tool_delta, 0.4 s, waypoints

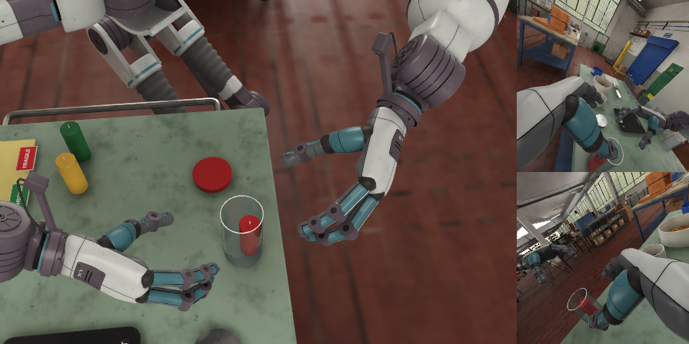R -104 696 338, 69 48 54, 62 0 -79, 93, tips 21 1 153, 30 115 155, 6 115 155. L 70 621 388, -85 50 -16, -18 -1 98, 100, tips 21 3 153, 30 -118 155, 6 -118 155. Camera 845, 1 83 56, 100 -1 0

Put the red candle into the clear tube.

done
